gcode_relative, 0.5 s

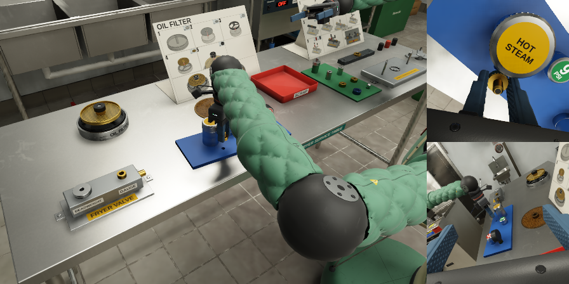R 656 -128 280, 27 96 -7, 91 -28 -31, 110. L 647 394 65, 0 0 -100, 11 -99 0, 24. Base. Camera 221 1031 657, 46 -63 -63, -80 -59 1

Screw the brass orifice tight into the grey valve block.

T1 G91 G1 X0.2 Y0.4 Z-0.1
T2 G91 G1 X0.3 Y-0.1 Z19.9 A0.0 B0.0 C0.0 S0.0
